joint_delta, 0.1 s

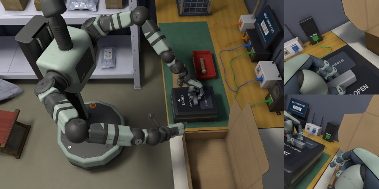R joints 111 35 49 76 2 -23 -38, 639 -103 922, -4 58 -81, 90 38 23, 36, tips 13 6 105, 13 72 105, 5 37 62, -8 34 55. L joints 122 8 30 79 23 2 22, 679 96 888, 21 -41 -89, -91 -42 -2, 13, tips 13 -23 104, 20 -48 105, 5 -48 103, -9 -36 47. Torso joints 631. Base. Camera 696 -671 1995, -21 52 -83, 93 36 -2

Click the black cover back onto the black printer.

R500498501496501497501499t499500500i500499500m500500500r500500500 L497495500495507485501488t503476492i498509496m499508498r500500500 T499
